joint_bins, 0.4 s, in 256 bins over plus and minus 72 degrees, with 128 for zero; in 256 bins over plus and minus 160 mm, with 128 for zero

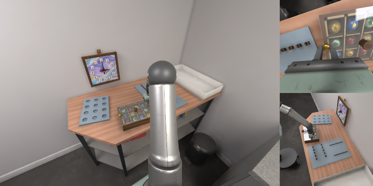R joints 26 35 -3 97 2 48 160, 518 -257 84, 0 0 -100, 17 99 0, 24. Torso joints 530. Camera 8 110 704, 69 -37 -62, -47 -88 0

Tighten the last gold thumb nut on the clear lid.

129 128 129 128 127 128 126 84 128
